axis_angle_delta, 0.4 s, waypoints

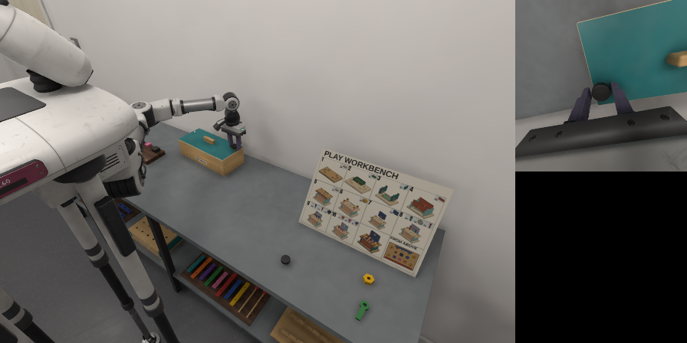R 807 51 935, 0 -1 -100, 3 100 -1, 37. Base. Camera -51 -714 1651, 64 47 -61, 58 -81 -3

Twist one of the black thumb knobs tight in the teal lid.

position: -0.1 -0.1 0.0; rotation: 0.00 0.00 1.00 50.9
base: 0.0 0.0 0.0
